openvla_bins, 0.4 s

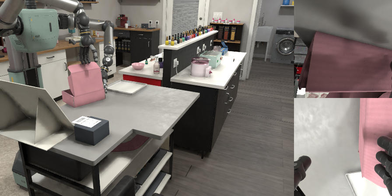R -336 -223 1448, 15 97 19, -70 -3 72, 95, tips 0 -57 145, 23 56 147, 0 56 147, -23 55 147. L -349 -55 1661, -29 89 -36, 92 14 -38, 126, tips 0 79 143, 23 -78 145, 0 -78 144, -23 -78 144. Base. Camera 588, 1 -93 -36

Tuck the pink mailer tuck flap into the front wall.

121 134 136 128 128 128 146 128 134 128 128 122 128 128 123 128 128 122 128 128 128 128 128 128 128 255 128 128 128 128 128 128 128 128 128 128 128 128 128 128 128
